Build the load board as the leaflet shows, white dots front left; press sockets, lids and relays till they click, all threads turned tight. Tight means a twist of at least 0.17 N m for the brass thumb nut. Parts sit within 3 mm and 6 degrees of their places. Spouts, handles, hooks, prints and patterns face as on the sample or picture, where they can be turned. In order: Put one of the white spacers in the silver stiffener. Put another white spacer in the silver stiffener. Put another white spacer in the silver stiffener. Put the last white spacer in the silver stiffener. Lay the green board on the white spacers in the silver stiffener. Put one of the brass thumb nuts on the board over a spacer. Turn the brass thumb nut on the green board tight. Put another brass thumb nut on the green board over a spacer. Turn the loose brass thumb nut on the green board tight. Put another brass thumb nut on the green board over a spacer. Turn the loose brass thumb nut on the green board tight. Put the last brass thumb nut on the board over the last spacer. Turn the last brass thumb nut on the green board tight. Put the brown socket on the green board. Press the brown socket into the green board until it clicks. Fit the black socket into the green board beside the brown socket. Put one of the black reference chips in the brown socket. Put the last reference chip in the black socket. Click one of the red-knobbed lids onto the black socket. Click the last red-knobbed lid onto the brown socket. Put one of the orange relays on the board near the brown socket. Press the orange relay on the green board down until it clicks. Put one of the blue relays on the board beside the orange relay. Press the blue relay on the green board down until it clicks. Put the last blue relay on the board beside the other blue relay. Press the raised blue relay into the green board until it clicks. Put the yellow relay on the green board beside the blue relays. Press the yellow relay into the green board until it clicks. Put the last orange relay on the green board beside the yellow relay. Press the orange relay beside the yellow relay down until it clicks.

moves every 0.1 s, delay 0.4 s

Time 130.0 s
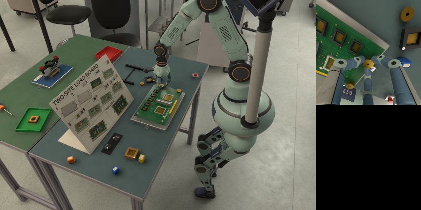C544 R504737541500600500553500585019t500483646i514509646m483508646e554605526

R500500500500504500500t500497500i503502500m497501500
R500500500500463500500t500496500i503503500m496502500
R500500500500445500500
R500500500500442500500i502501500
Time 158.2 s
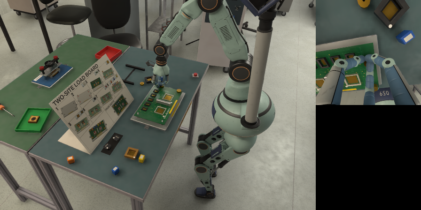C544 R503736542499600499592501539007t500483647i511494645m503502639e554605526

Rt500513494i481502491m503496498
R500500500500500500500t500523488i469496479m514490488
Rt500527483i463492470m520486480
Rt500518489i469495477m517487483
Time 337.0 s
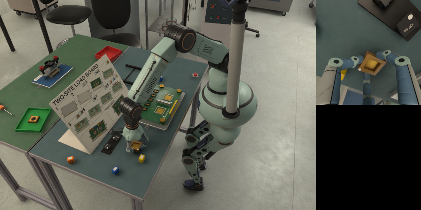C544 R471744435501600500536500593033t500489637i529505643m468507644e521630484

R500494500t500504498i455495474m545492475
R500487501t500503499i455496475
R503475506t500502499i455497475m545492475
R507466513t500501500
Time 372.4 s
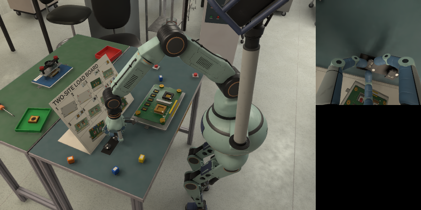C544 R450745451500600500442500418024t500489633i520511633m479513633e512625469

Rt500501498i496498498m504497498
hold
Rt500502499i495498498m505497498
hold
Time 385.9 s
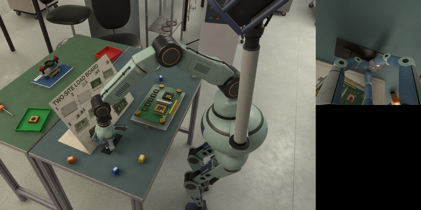C544 R440743439500600499448499415020t500494632i521511633m479511633e508631463

R538491543500497500500
R540497545
R540500546501498499500
R541500546501497499500
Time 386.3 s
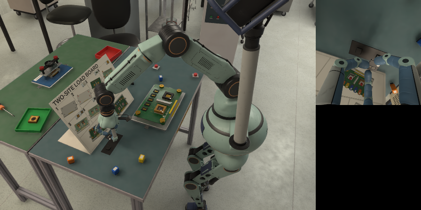C544 R448732448500600499449499414020t500494632i521511633m479511633e518618470

R541500545500497500500
R540500545500497500500
R540500546
R541500546500498499500
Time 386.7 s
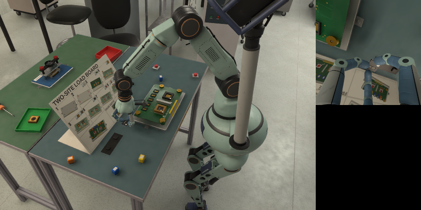C544 R466730468499600499452499412020t500494632i521511633m479511633e530607480

R541500546500497499500m505498498
R540500546501497499500
R540501546501498499500
R540501545501498499500
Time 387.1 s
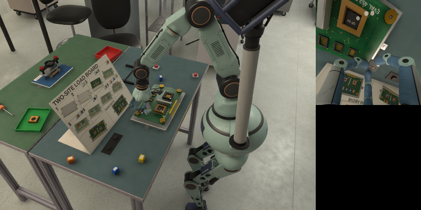C544 R484730488499600498455498411020t500494632i521511633m479511633e541601488

R536502542501498500500
R530504535501498500500
R516504520
R504502506
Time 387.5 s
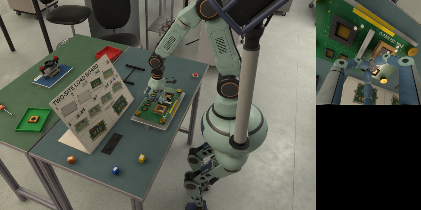C544 R502731508499600498459498409019t500495631i521510633m479510633e551597493

hold
R500500500500500500500
hold
hold
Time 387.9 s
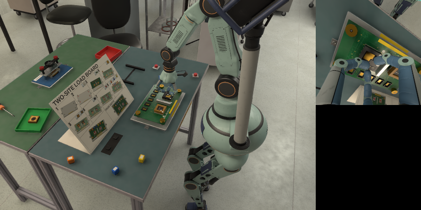C544 R513732520498600498461498408018t500495631i521510633m479510633e553597495

hold
hold
hold
hold
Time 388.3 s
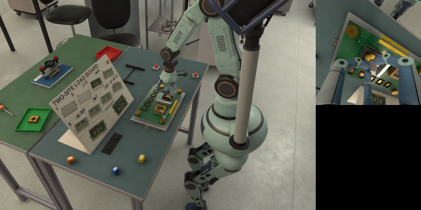C544 R513732520499600498461498408018t500495631i521510633m479510633e553597495

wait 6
R500496500
R501494501
R503497503
R505503506499500500500
R504507505
R502509502
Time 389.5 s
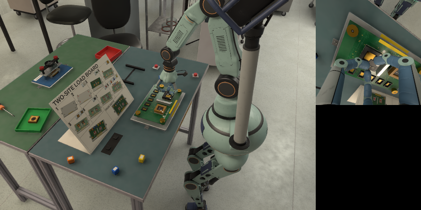C544 R513731520499600498461498408018t500495631i521510633m479510633e554596494

R500507500
hold
R500500500
hold
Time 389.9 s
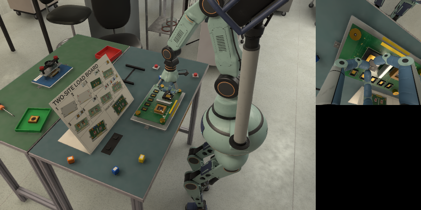C544 R514733522499600497461497408018t500495631i521510633m479510633e552597496

hold
hold
hold
hold
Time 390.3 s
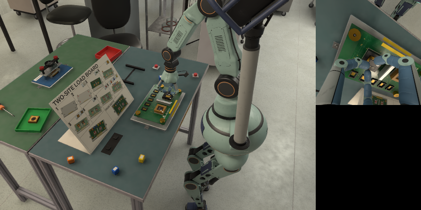C544 R514734522499600497461497408018t500495631i521510633m479510633e552597497

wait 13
R500501500500499500500
R500503501499499500500
R500505501
R500506500
R500506500
R500505500
R500504500
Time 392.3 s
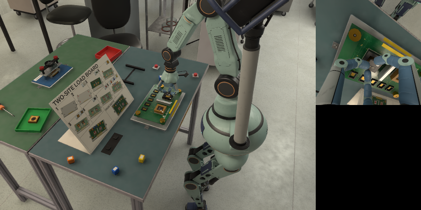C544 R514735522499600497462496408018t500495631i521510633m479510633e551598498

R500503500499499501500
R500500500500500500500
hold
R500500500500500500500
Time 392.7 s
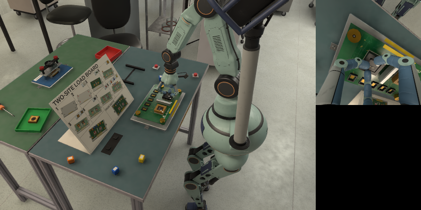C544 R514737522498600497462496408018t500495631i521510632m479510632e549599499

hold
hold
hold
hold
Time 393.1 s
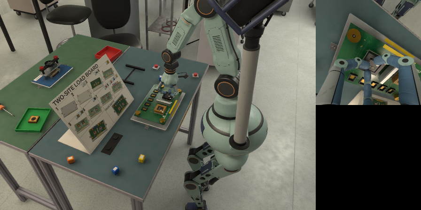C544 R514737522498600496462496408018t500495631i521510632m479509632e549599499

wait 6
Rt500495501i497501499m503501499
Rt500484502i501503500m499503500
Rt500478502i504504500m496505500
Rt500482501i504504500
Rt500488500
Rt500496500
Rt500499500
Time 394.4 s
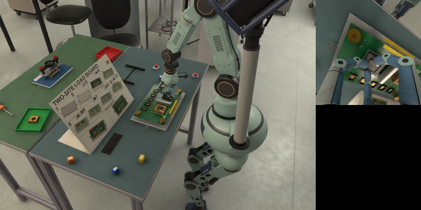C544 R514737522498600496462496407026t500485632i521511632m479511632e549599499

hold
Rt500501500
hold
hold
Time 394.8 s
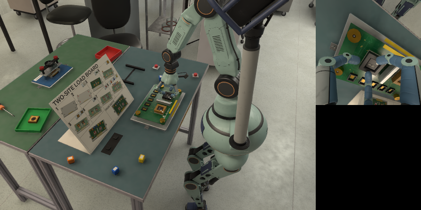C544 R514737522498600496462496407041t500471633i525514632m476514632e549599499

R500499500
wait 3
R500499500
R500497500
R500494500
R500495500502500499500
R500497500503500499500
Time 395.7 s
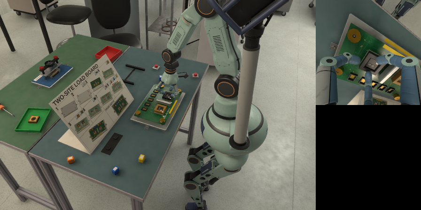C544 R514737522498600496462496407041t500472633i525514632m475514632e549598498

R499499499502500499500
hold
R500500500
hold
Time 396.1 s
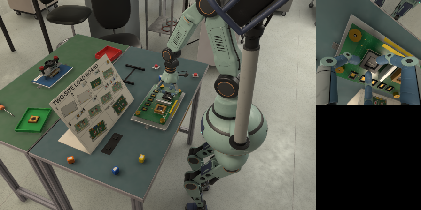C544 R514735522499600498462498407041t500472633i525514632m475514632e551598497

hold
hold
Rt500494506i505503506m494503506
Rt500480513i520511514m480511514
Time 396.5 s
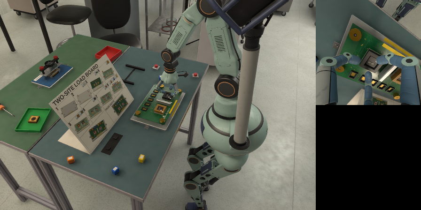C544 R514734522500600499462499407041t500472633i525514632m475514632e551598497

Rt500459515i531518515m469518515
Rt500456508i536521509m464521509
Rt500468501
Rt500483498i517510498m483510498
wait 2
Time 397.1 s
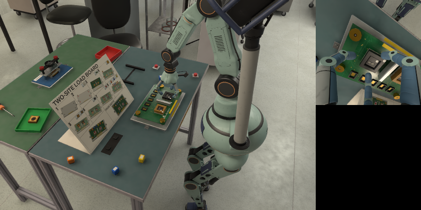C544 R514734522500600499462499407096t500443648i548528648m452527648e551598497

R501494502
R504488505
R513485516501502500500
R522485528501503500500t500506500i495497500m505497500
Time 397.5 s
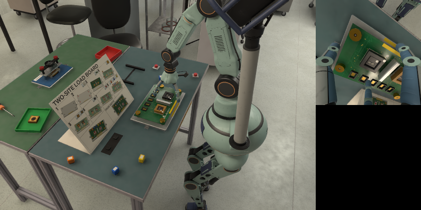C544 R514734522500600499462499407142t500418647i570541647m430540647e551598497

R529490539500504500500t500512500i490494500m510494500
R534496545500505499500i490494500m510494500
R537499547500505499500t500509499i491495499m509495499
R538500547500505499500t500507499i491495499m509495499
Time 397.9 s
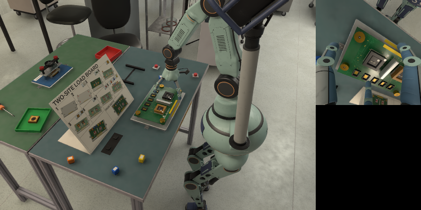C544 R518729527499600500461500408142t500418647i570541647m430541647e557595495

R537500548501505500500t500506500i491494500m510494500
R538501549501505499500t500506500i490494500m511494500
R538502548501505499500t500507500i489494500m511494500
R536504547501505499500t500508500i490494500m510494500
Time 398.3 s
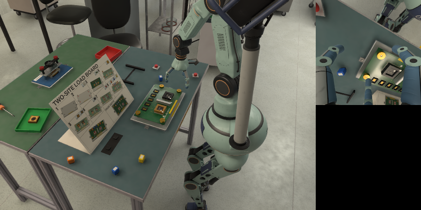C544 R533727546499600499454498411119t500431647i558534647m442533647e559596502

R531510540501504499500t500508500i490494500m510494500
R525516532501503499500t500508500i490494500m510494500
R515517520501502499500t500509500i490494500m510494500
R506515508t500509500i490494500m510494500
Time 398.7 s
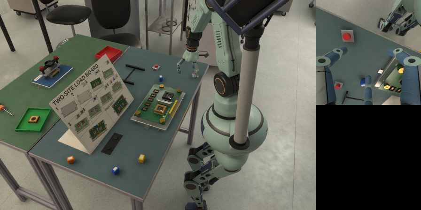C544 R550727567499600499448499415095t500439647i546527647m455526646e561599515

R501509502t500511500i490494500m510494500
Rt500512500i489494500m510494500
Rt500512500i491495500m506497500
Rt500512500i495498500m504498500
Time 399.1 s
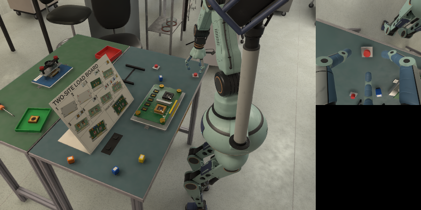C544 R559734579499600499444499417070t500450647i535520647m466520647e562604525

Rt500512500i497498500m503498500
Rt500502499i497498499m504498499
Rt500503499i493496498m508495498
Rt500502500i498499500m501499500
